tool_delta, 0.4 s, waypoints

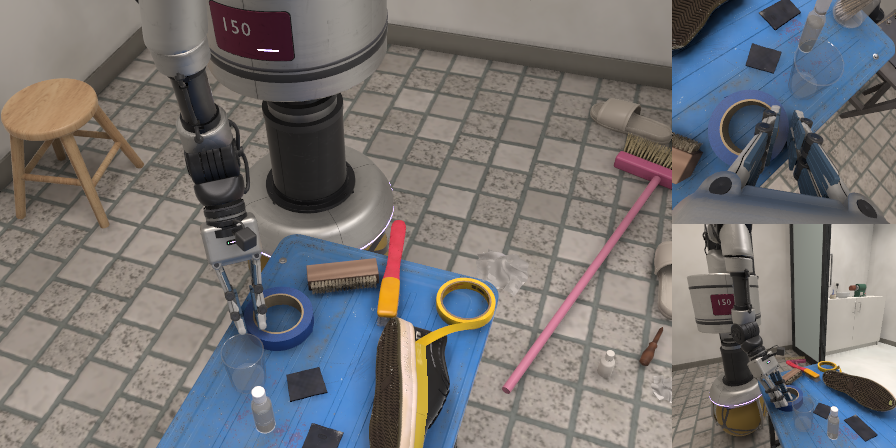R -188 942 744, 14 85 -51, -96 0 -27, 18. Camera 986, -4 71 71, 100 5 0

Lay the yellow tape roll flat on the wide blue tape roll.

R505493498501500501494
